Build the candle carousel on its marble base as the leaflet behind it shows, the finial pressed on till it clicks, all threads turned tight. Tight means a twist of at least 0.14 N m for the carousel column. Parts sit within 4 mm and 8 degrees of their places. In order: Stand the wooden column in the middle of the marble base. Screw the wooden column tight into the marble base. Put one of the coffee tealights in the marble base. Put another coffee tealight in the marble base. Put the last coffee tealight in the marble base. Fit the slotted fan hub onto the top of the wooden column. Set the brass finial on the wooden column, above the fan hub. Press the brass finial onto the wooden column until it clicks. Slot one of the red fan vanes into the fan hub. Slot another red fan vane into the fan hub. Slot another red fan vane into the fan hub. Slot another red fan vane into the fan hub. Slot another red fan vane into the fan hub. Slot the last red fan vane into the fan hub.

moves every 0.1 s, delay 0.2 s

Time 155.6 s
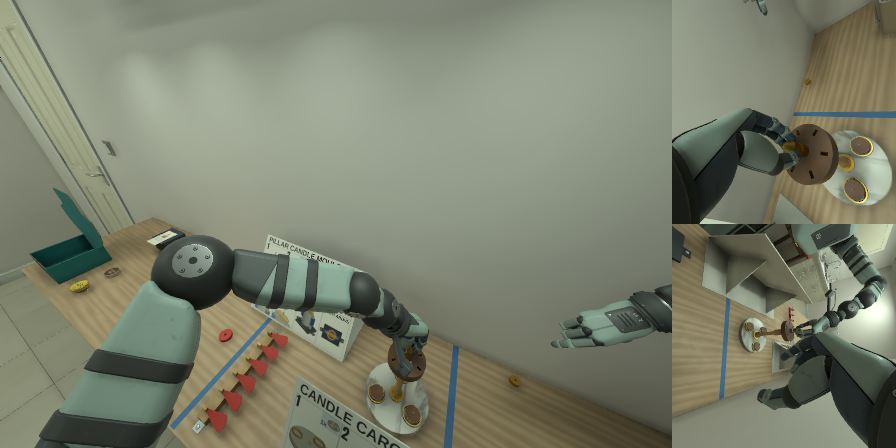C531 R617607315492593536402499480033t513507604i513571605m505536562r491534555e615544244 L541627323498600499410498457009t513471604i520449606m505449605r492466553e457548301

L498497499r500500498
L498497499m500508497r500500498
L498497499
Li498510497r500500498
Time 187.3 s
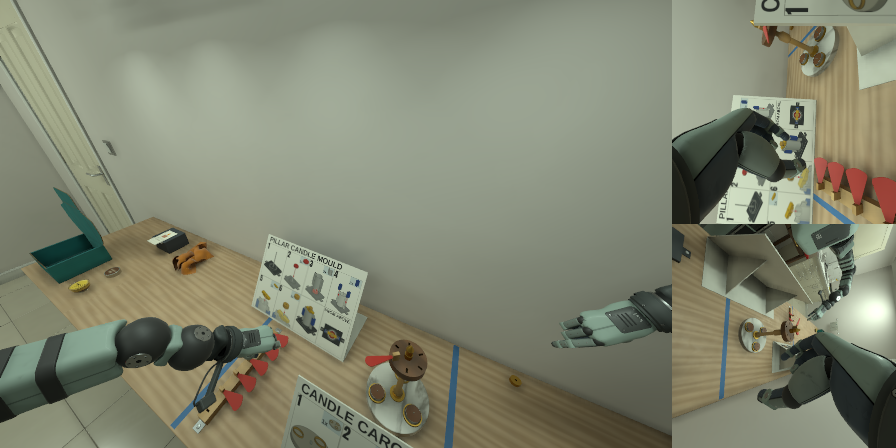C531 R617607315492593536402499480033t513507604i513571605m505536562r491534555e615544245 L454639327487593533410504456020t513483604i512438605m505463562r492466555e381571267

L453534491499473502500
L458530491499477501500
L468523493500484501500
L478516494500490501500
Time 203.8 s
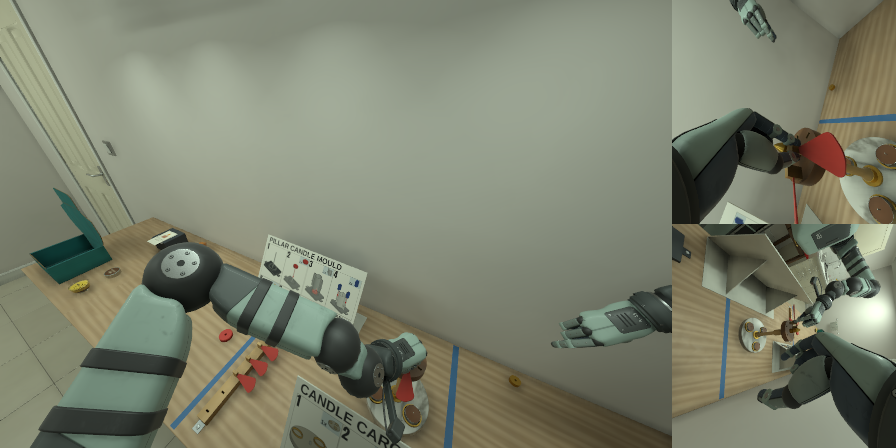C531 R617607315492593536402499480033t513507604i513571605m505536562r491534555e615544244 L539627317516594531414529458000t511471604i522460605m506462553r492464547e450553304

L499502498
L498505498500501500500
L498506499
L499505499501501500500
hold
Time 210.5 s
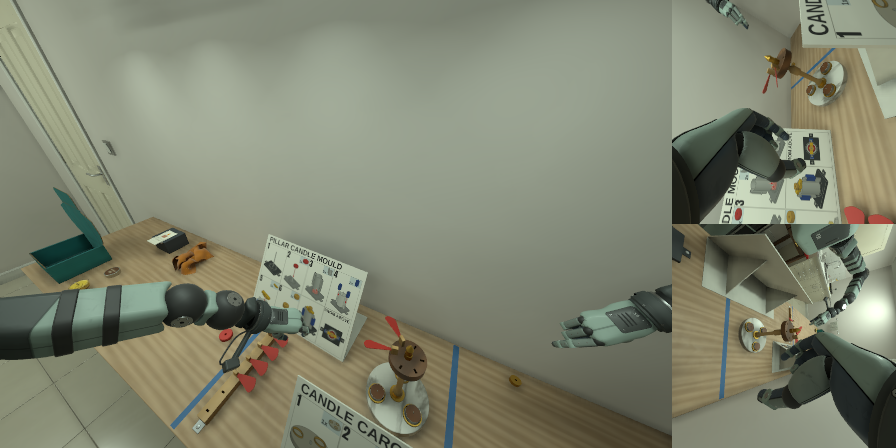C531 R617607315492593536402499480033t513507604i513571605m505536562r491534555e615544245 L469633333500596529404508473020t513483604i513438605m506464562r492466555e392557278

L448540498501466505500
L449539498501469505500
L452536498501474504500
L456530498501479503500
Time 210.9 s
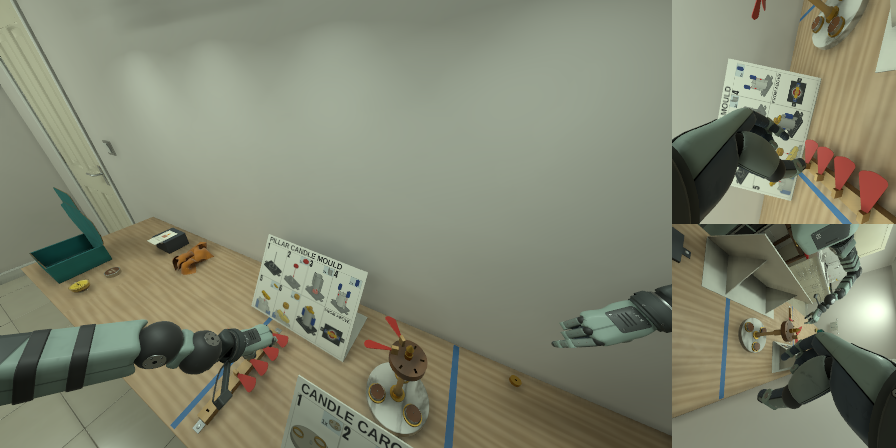C531 R617607315492593536402499480033t513507604i513571605m505536562r491534555e615544245 L449647333481595527424503435020t513483604i513438605m506464562r492466555e387563274

L465521498500484502500
L474514499500490502500e496509496
L485507500500494502500e497505496
L492503500e499503499
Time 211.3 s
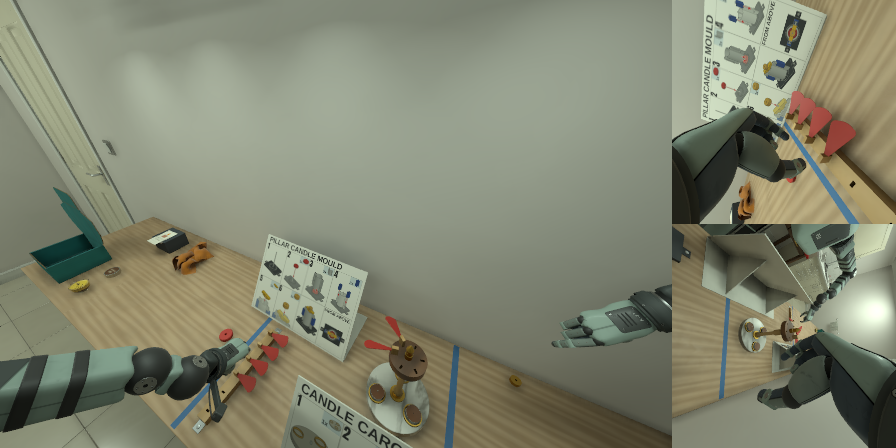C531 R617607315492593536402499480033t513507604i513571605m505536562r491534555e616544245 L430660332469593519450501414020t513483604i513438605m506464562r492466555e384571271

L497500500
L499500499500500500500
hold
hold
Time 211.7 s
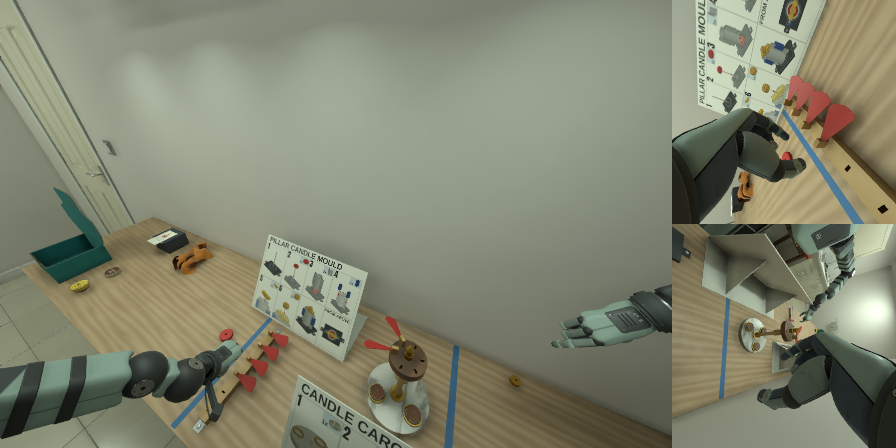C531 R617607315492593536402499480033t513507604i513571605m505536562r491534555e616544245 L427662332467593517453500412020t513483604i513438605m506464562r492466555e383572270

hold
hold
hold
L501499500
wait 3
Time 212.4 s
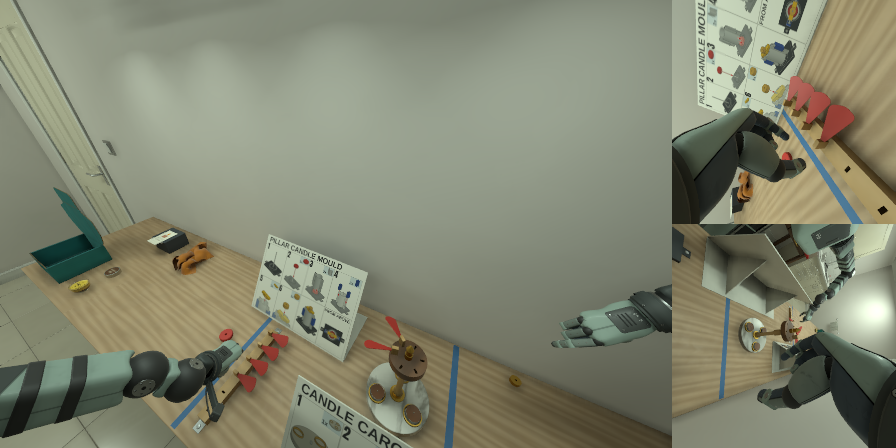C531 R617607315492593536402499480033t513507604i513571605m505536562r491534555e616544245 L427662332467593517453500412020t513483604i513438605m506464562r492466555e383572271

L499507501500500499500t500497500i500502500
L498515503499501498500t500495500i500504500
L498521504499501498500
L499524504499501498500t500496500i500504500
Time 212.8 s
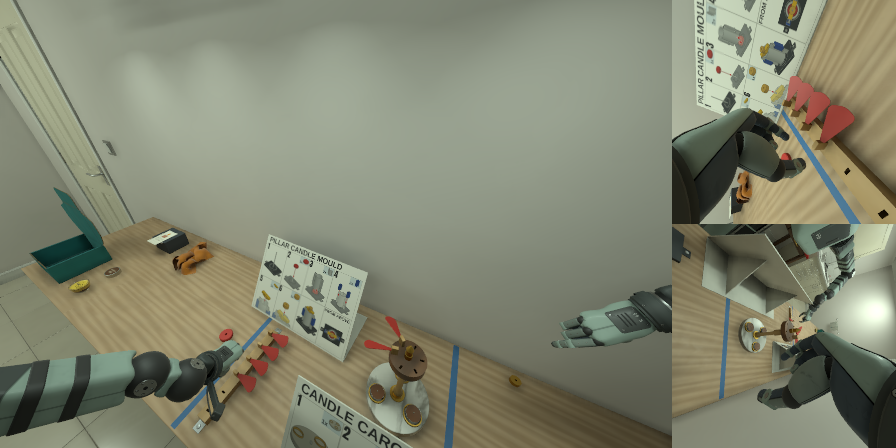C531 R617607315492593536402499480033t513507604i513571605m505536562r491534555e615544245 L427665333468593517452500412017t513481604i513439605m506464562r492466555e384573272

L500523503t500497500i500503500
L500519502t500497500i500503500
L500513501t500497500i500503500
L500508500t500497500i500503500
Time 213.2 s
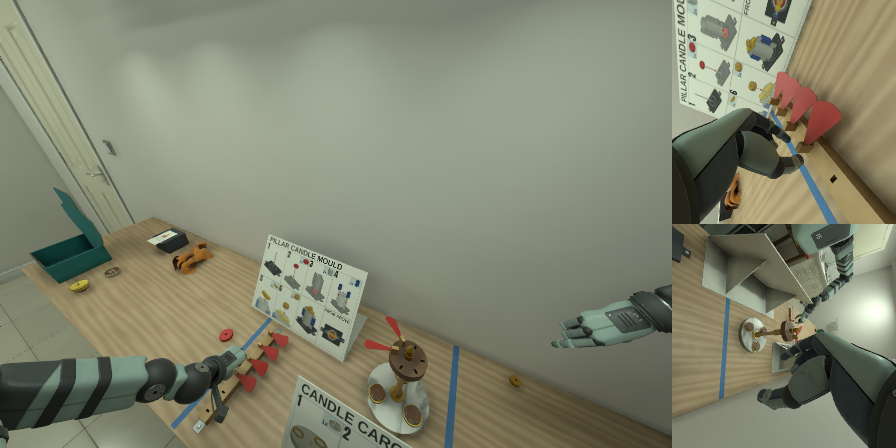C531 R617607315492593536402499480033t513507604i513571605m505536562r491534555e616544244 L427674334470594516452500412011t513477604i513443605m506464562r492466555e387576277

Lt500497500i500503500
L500501499t500497500i500504500
Lt500497500
Lt499497500i500504500
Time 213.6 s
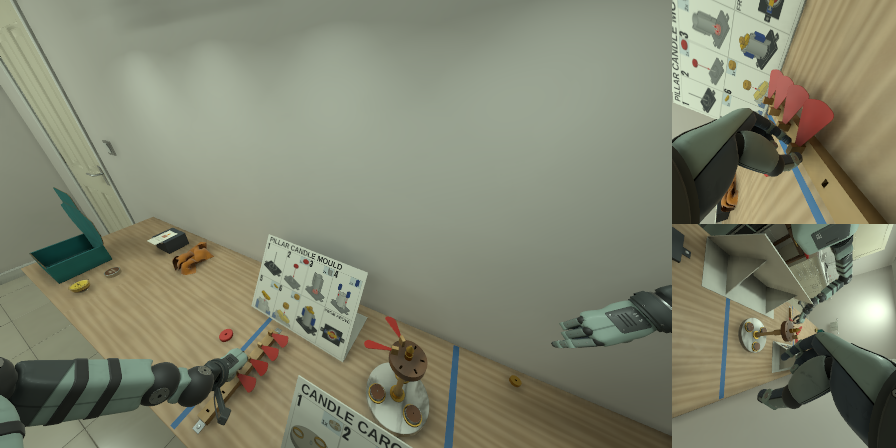C531 R617607315492593536402499480033t513507604i513571605m505536562r491534555e616544245 L427677335470594516452500413006t513474604i513446605m506464562r492466555e388577279

L499499499t499497500i500504500
Lt500497500
Lt500496500i500504500
Lt500496500i500504500
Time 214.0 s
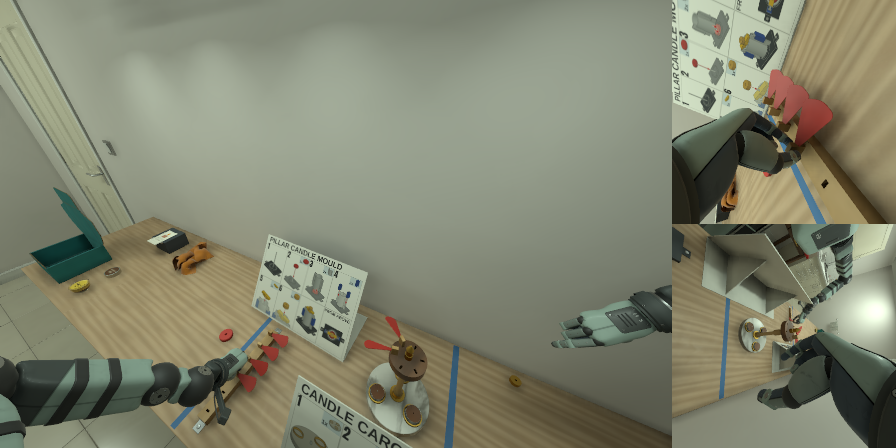C531 R617607315492593536402499480033t513507604i513571605m505536562r491534555e615544245 L427677334470594516452500413001t512471604i513451605m506464562r492466555e388577279

L500498499t500499500i500501500
L500490499t501495498i501505498m500500499r500500499
L501479499t501491496i502509496m500500497r500500498
L507466500500505500500t501489496i502511496
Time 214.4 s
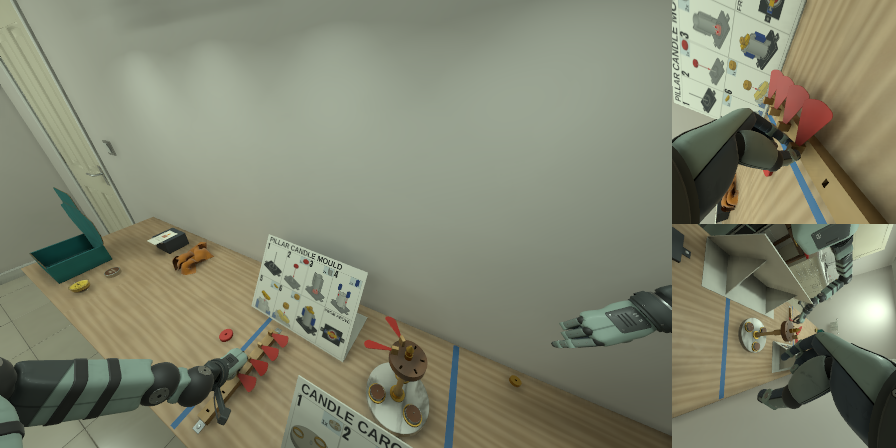C531 R617607315492593536402499480033t513507604i513571605m505536562r491534555e616544245 L427676334470594516452500413000t512470605i513452606m506464562r492466555e388577279

L515458501500510500500t501489496m500500497r500500498e494483487
L527453502500518501500m500500497r500500498
L538452503500524501500r500500498
L546453504500529501500m500500497r500500498
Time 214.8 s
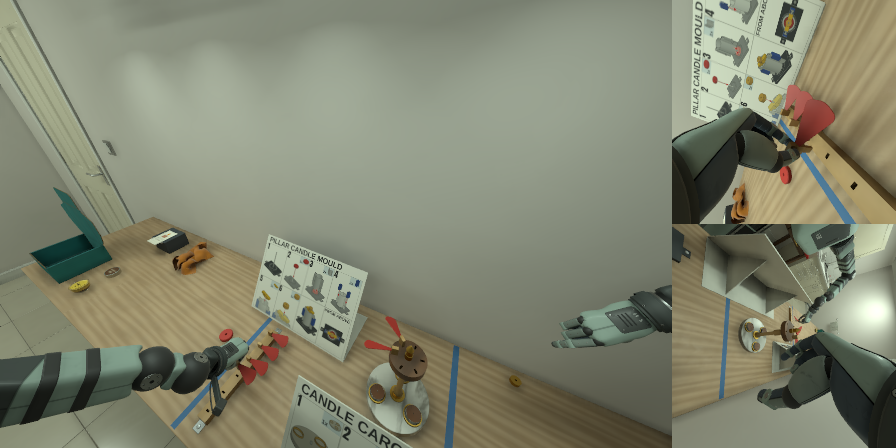C531 R617607315492593536402499480033t513507604i513571605m505536562r491534555e616544245 L433659336473594521440500420000t512469604i514453605m506464559r492466552e385569273

L549456502500530501500
L552458500500532501500m500500497r500500498
L553460499500533500500
L552462497499532500500e525478517
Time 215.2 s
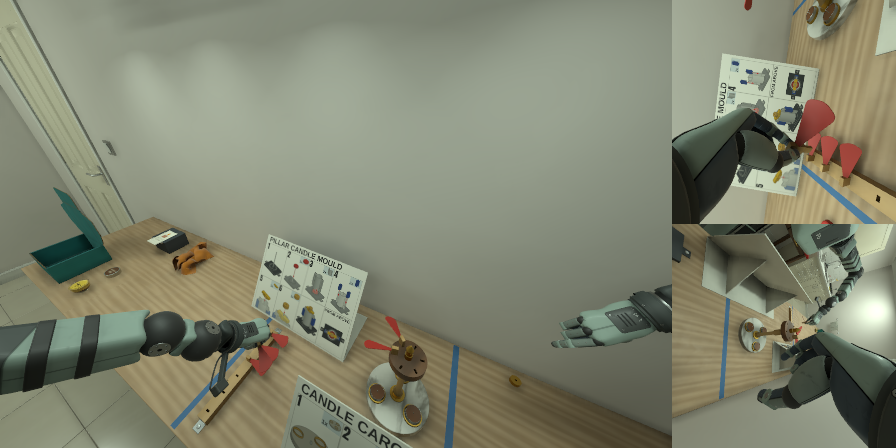C531 R617607315492593536402499480033t513507604i513571605m505536562r491534555e615544245 L451643337481594529415499448000t512469604i514453605m506464556r492466551e389560276

L553463496499532500500m500499498r500499498
L555466493499532499500
L556467491500532499500
L556470488500531499500
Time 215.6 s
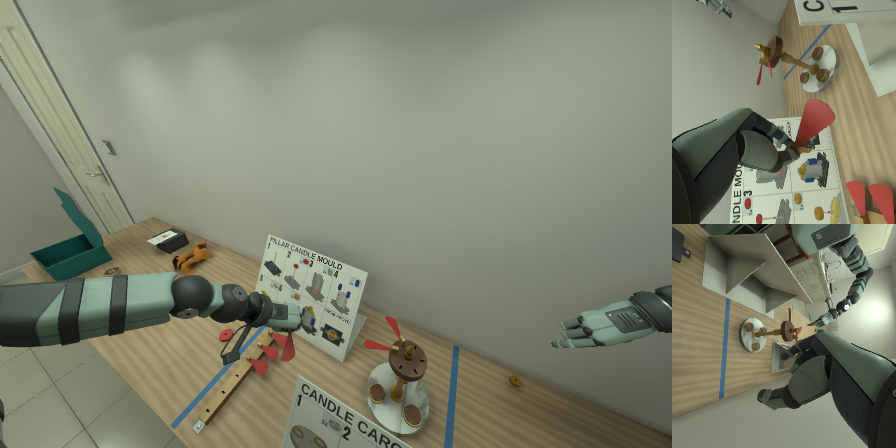C531 R617607315492593536402499480033t513508604i513571605m505536562r491534555e615544245 L477625337498594534400499497000t512469604i514453605m506463553r492465548e403548284

L557472486499530499500t502490497r500499499
L559477482498529499500
L558483479498528499500e545498520
L558492476498525498500
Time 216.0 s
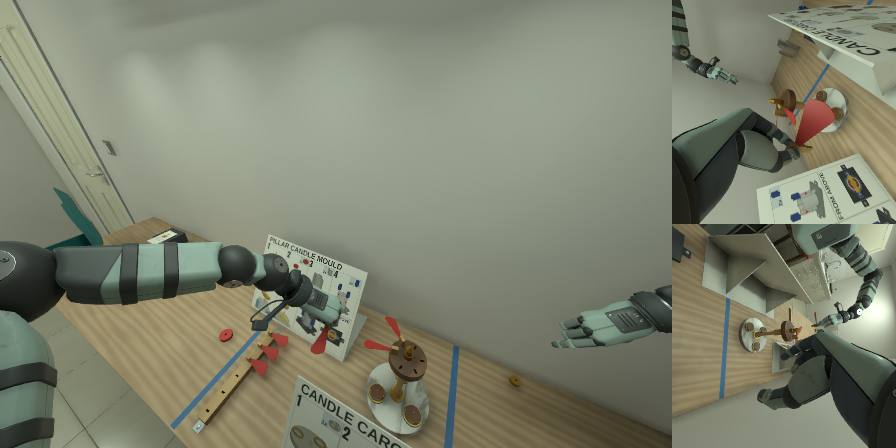C531 R617607315492593536402499480033t513507604i513571605m505536562r491534555e615544244 L502614331513594530408500540000t513469604i514453605m506462553r492465547e420541292

L556502475498521498500
L550512477498516499500
L542520480499511499500
L531521486499507499500
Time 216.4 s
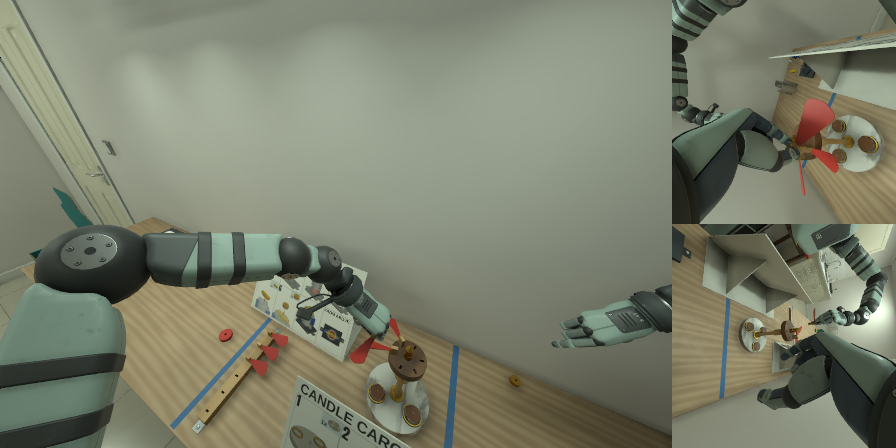C531 R617607315492593536402499480033t513508604i513571605m505536562r491534555e615544244 L523613322522595523424502565000t513469604i514453605m506462553r492464547e434542297

L520517492
L510511496500502500500
L503506497
L500502498
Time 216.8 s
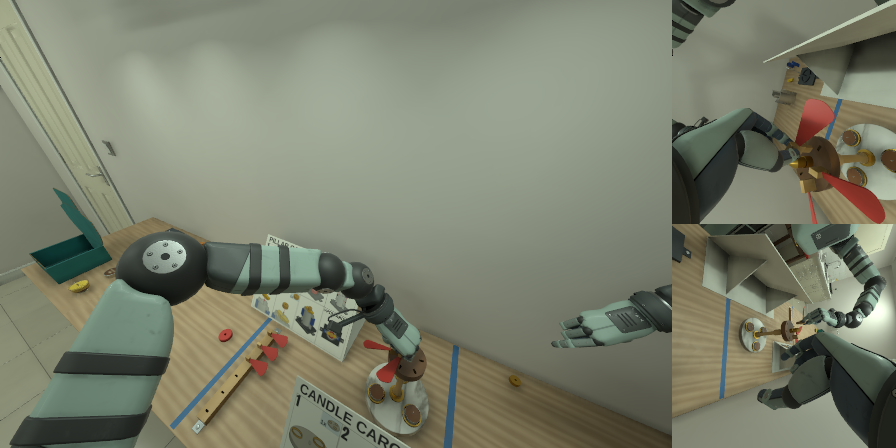C531 R617607315492593536402499480033t513507604i513571605m505536562r491534555e615544244 L536621317524595519430503572000t513469604i514453605m506462553r492464547e449547302

hold
hold
hold
hold
hold
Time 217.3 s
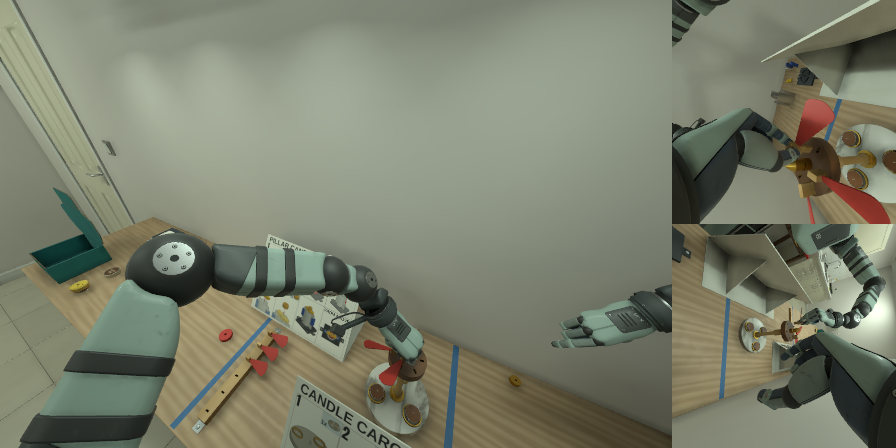C531 R617607315492593536402499480033t513507604i513571605m505536562r491534555e615544244 L537622317524595519431503572000t513469604i514453605m506462553r492464547e450548302

L498499499
L497499499
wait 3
L499502500498498498500
L498505502496496497500
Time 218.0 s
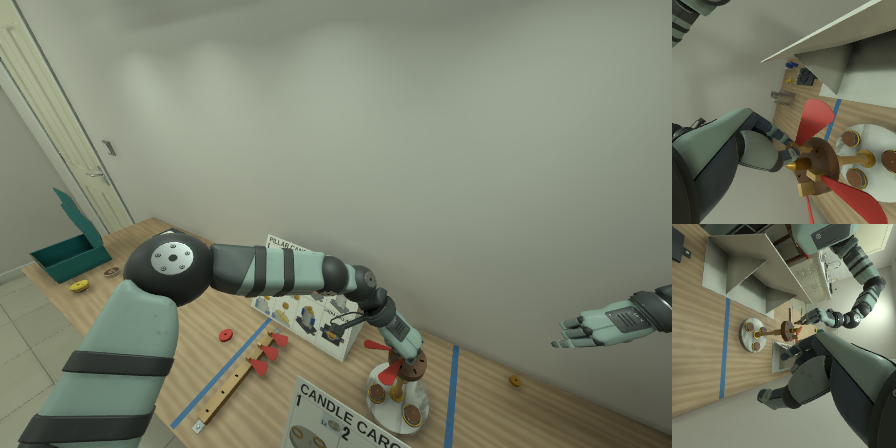C531 R617607315492593536402499480033t513507604i513571605m505536562r491534555e615544244 L536622317524595519431503572000t513469604i514453605m506462553r492464547e449548302

L497505502496497497500
L498502500
hold
L500500498
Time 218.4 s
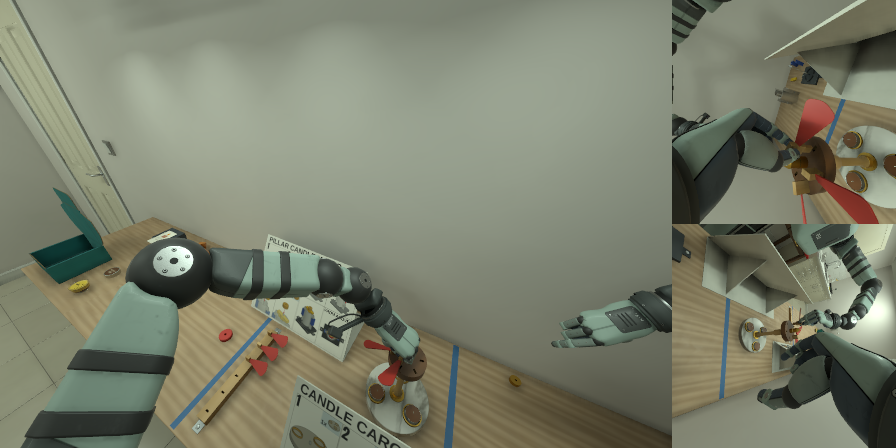C531 R617607315492593536402499480033t513507604i513571605m505536562r491534555e615544244 L536624318527595516428509569000t513469604i514453605m506462553r492464547e447551303

hold
hold
hold
L499501499
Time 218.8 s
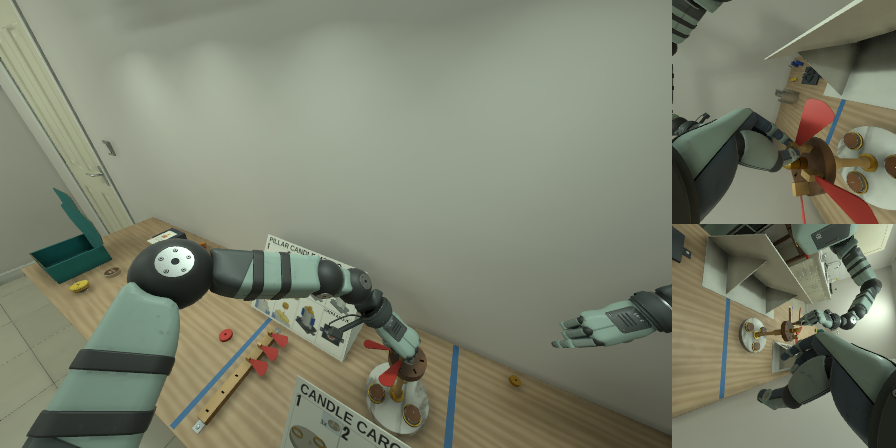C531 R617607315492593536402499480033t513507604i513571605m505536562r491534555e615544244 L536624318527595516428509569000t513469604i514453605m506462553r492464547e447551303

L500502499
L500502498
L500502499
L499502499
L498503499
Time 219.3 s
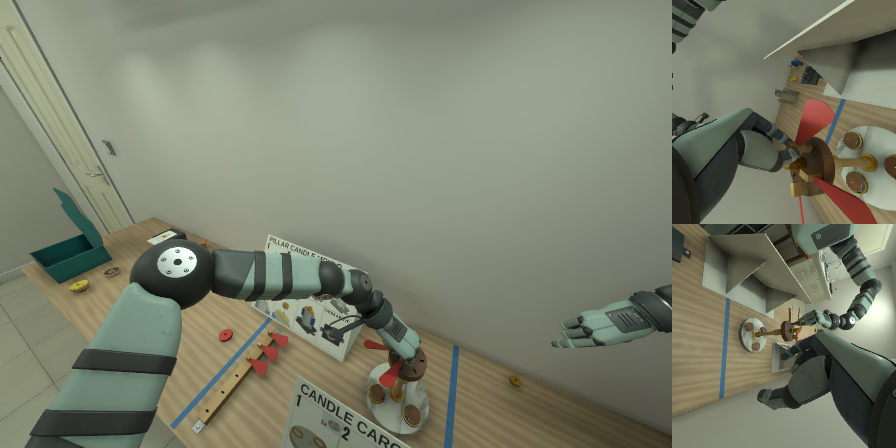C531 R617607315492593536402499480033t513507604i513571605m505536562r491534555e615544244 L537625318527595516428509569000t513469604i514453605m506462553r492464547e448551303

L498503498
L499502499
L499501499
L499501499
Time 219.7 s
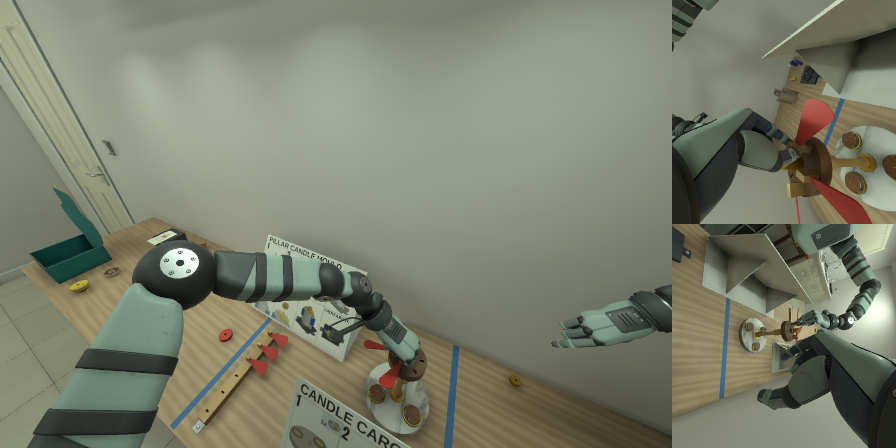C531 R617607315492593536402499480033t513507604i513571605m505536562r491534555e615544244 L536626318527595516428509569000t513469604i514453605m506462553r492464547e448552304

hold
hold
hold
L498503499501499499500
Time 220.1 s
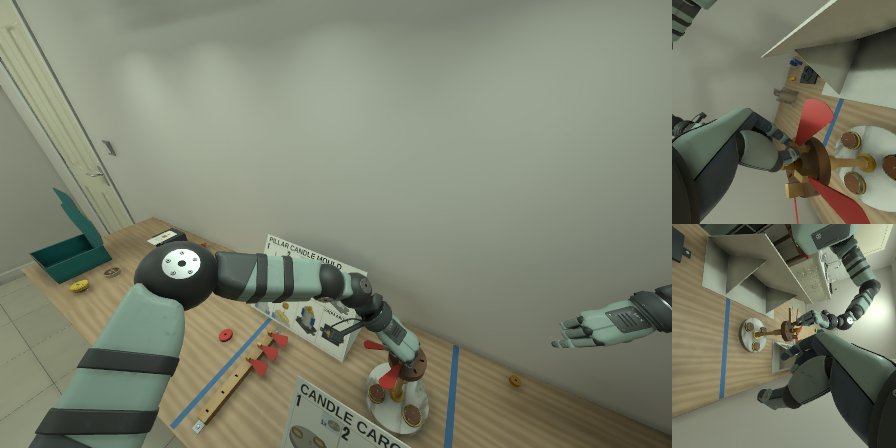C531 R617607315492593536402499480033t513507604i513571605m505536562r491534555e615544244 L537627318527595516428509569000t513469604i514453605m506462553r492464547e448552304

L498506498
L498506498501499499500
L499505498
L499503499501500499500
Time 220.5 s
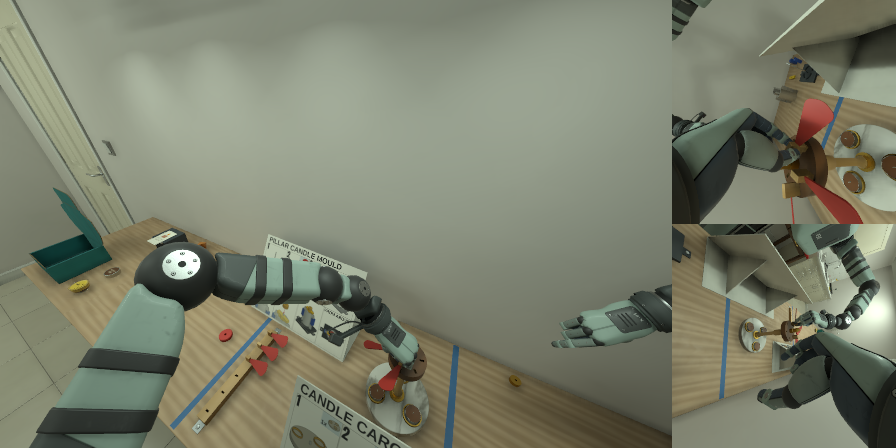C531 R617607315492593536402499480033t513507604i513571605m505536562r491534555e615544244 L536629318528595517428509569000t513469604i514453605m506462553r492464547e448553304

L499502499
hold
hold
hold
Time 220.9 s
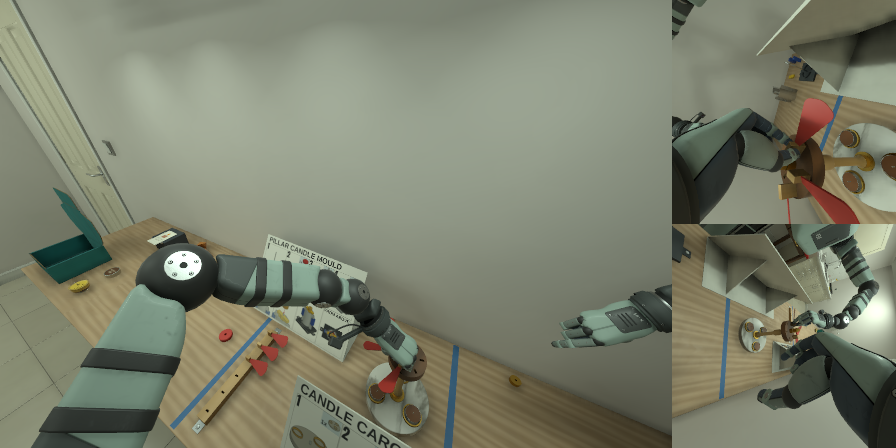C531 R617607315492593536402499480033t513507604i513571605m505536562r491534555e615544244 L536630318528594518428509569000t513469604i514453605m506462553r492464547e448554305

Lt501495498i501505498
L499501499t500501500i500501500
Li500499500
L499500499
Lt500501500i500499500
Li500499500
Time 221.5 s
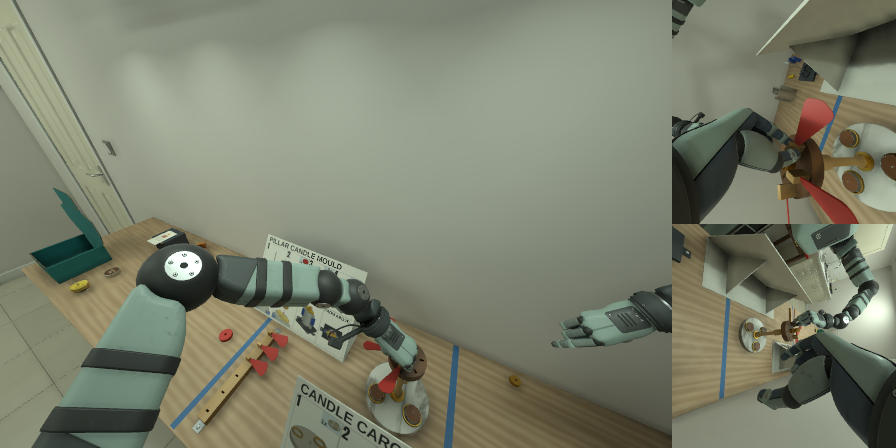C531 R617607315492593536402499480033t513507604i513571605m505536562r491534555e615544244 L536630318528594518428509569001t513470604i514452606m506462553r492464547e448554305

Lt500505500i499495500m500500501
Lt500508500i499492500m500502503r500501504
Lm500501506
Lm500500504r500500505
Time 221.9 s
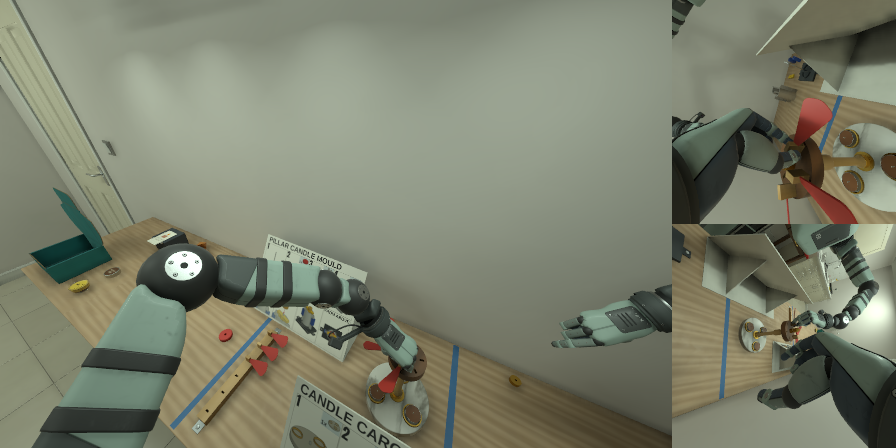C531 R617607315492593536402499480033t513507604i513571605m505536562r491534555e615544244 L536630318528594518428509569004t513473604i513449605m506463553r492464547e448554305

Lm500500503r500501505
L498496499t500501500i500499500m500500502
L497488498t500504500i500496500r500501503e496497499
L491481498500497501500t500505500i500495500m500500502e489491496
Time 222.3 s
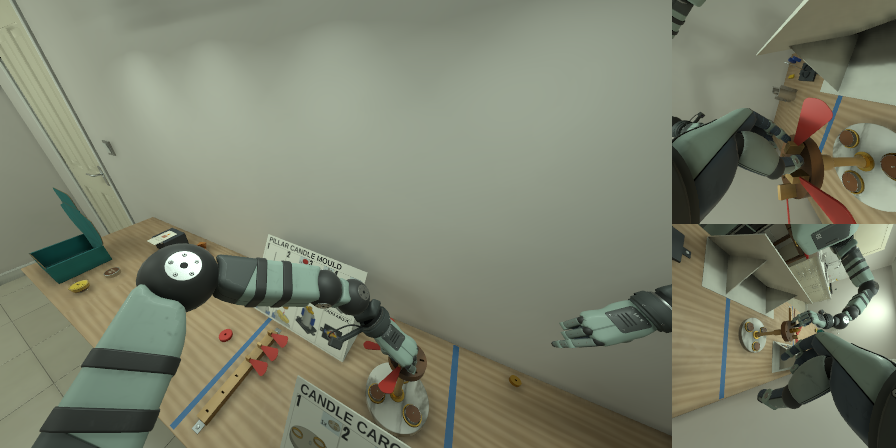C531 R617607315492593536402499480033t513507604i513571605m505536562r491534555e615544244 L536630318528594518428509569012t513478604i513443606m506464558r492466553e448554304

L476480500500489503500e477485492
L461483502499481505500m499500503e464482488
L447487504499473505500
L440492505498469506500
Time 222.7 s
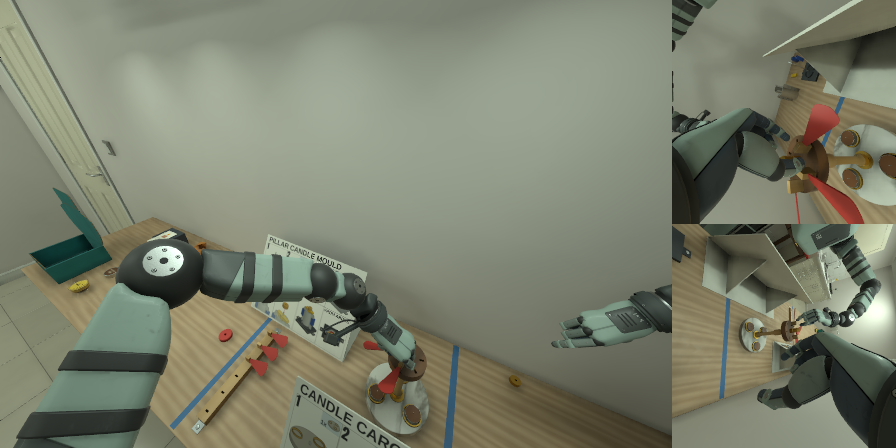C531 R617607315492593536402499480033t513507604i513571605m505536562r491534555e614543244 L530623318524595521421507561019t512483604i513438606m506464560r492466555e437548301

L437498506498466505500
L439504507499466504500
L439510508499466504500
L439515509499466503500e462507480
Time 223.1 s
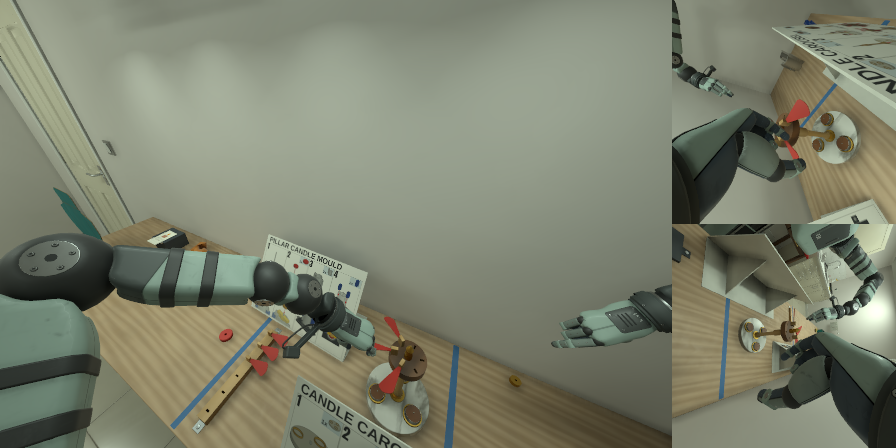C531 R617607315492593536402499480033t513507604i513571605m505536562r491534555e615544244 L509621320509597525404502526020t512483604i513437606m505464562r492466555e422543294

L441522511500466502500e465514484
L443527512502468502500
L446532512503469502500
L448536513504470501500
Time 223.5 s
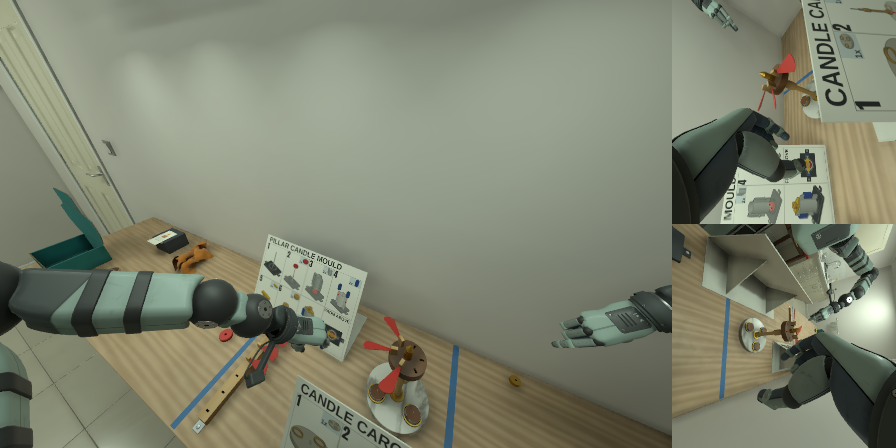C531 R617607315492593536402499480033t513507604i513571605m505536562r491534555e615544245 L483627325493597524403498477020t512483604i513437606m505464562r492466555e405546286

L451538515504473501500
L452539517504475502500
L452539519504477503500
L454535519504479503500e490527501
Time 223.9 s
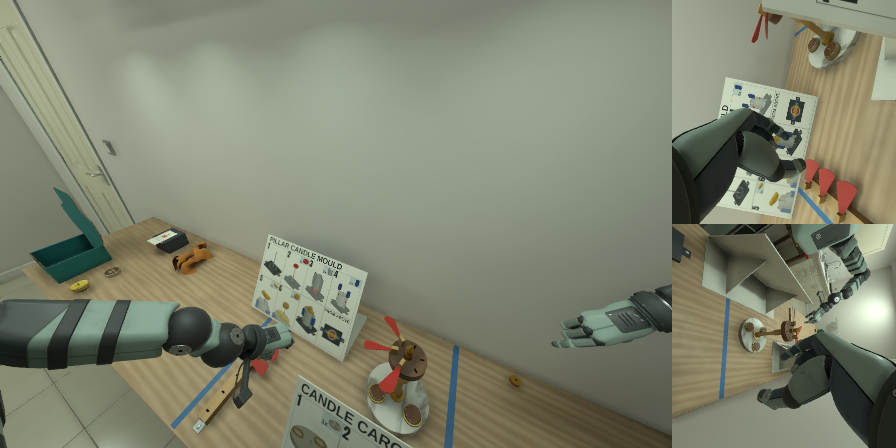C531 R617607315492593536402499480033t513507604i513571605m505536562r491534555e615544245 L462642330481596523421499439020t512483604i513437606m505464562r492466555e397554283

L457530519503482502500e492523500
L463523516502486501500
L471515513502490501500
L480509509501493501500
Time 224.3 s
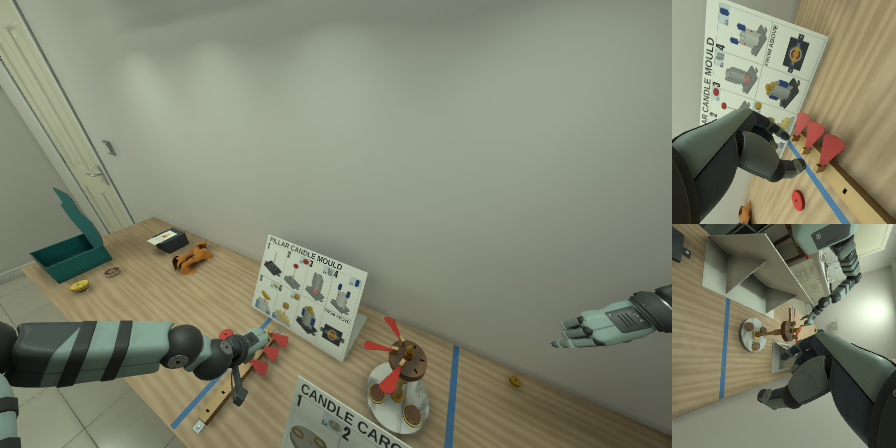C531 R617607315492593536402499480033t513507604i513571605m505536562r491534555e615544244 L440658339470594519445500416020t512483604i513437606m505464562r492466555e393566283

L487505506
L494502503500498500500
hold
hold
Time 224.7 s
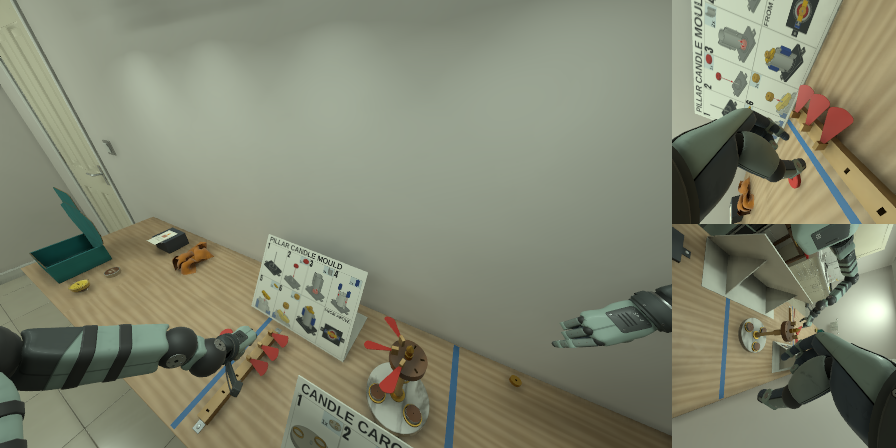C531 R617607315492593536402499480033t513507604i513571605m505536562r491534555e615544244 L433661342468593517452500412020t512483604i513437606m505464562r492466555e392567283

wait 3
L500499499
hold
hold
L499507500500501499500t500499500i500501500
L499515502t500496500i500505500
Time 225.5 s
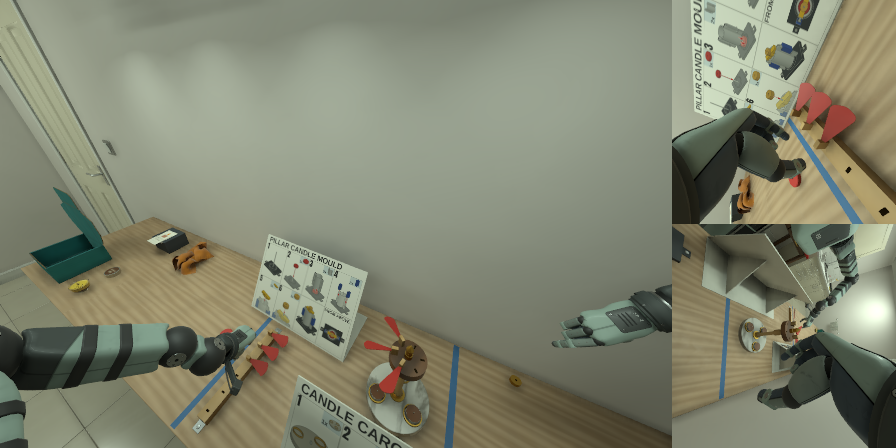C531 R617607315492593536402499480033t513507604i513571605m505536562r491534555e615544244 L432662343468593517453500412020t512483604i513437606m505464562r492466555e392567283

L498522503499501499500t500495500i500506500
L499523503499501498500i500506499
L499523502t500496500i500506499
L500519502t500497500i500505500
